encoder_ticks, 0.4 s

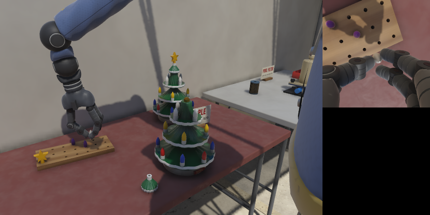R joints 91 16 -127 74 -65 9 -68, 855 -165 844, -6 -17 -98, -79 -59 15, 4, tips 0 -14 175, 15 15 177, -15 10 176. Torso joints 838. Base. Camera 157 337 1268, 55 -75 -37, -81 -59 0
3088,2227,602,2890,1307,2147,1275,4,0,-14,175,15,15,177,-15,10,176,838,0,0,2048

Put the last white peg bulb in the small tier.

3148,2335,602,3089,1302,2064,1149,0,0,-9,173,15,7,176,-15,9,176,840,0,0,2048
